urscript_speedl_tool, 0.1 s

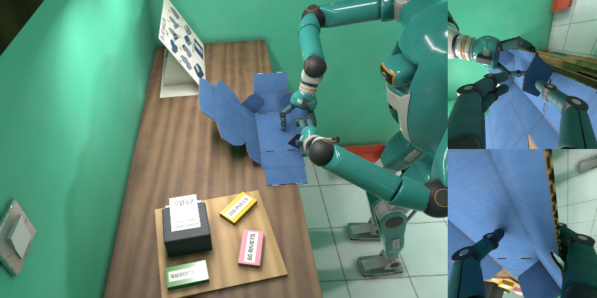R 202 896 1053, -25 94 -24, 95 19 -27, 61, tips 0 -39 146, 12 39 146, -12 39 146. L 205 820 943, -6 47 88, 1 88 -47, 44, tips 0 30 145, 12 -31 147, -12 -31 147. Base. Camera 907, -4 68 73, 100 6 0

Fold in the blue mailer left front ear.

speedl(in_tool([0.000, 0.000, 0.000, 0.00, 0.00, 0.00]), a=5) # right
rq_move(127) # right
set_thumb([0.000, 0.000, 0.000]) # right
set_index([0.000, 0.000, 0.000]) # right
set_middle([0.000, 0.000, 0.000]) # right
speedl(in_tool([-0.102, 0.093, -0.120, -0.10, 0.02, 0.51]), a=5) # left
rq_move(164) # left
set_thumb([0.000, 0.000, 0.000]) # left
set_index([0.000, 0.000, 0.000]) # left
set_middle([0.000, 0.000, 0.000]) # left
set_base([0.000, 0.000, 0.00])
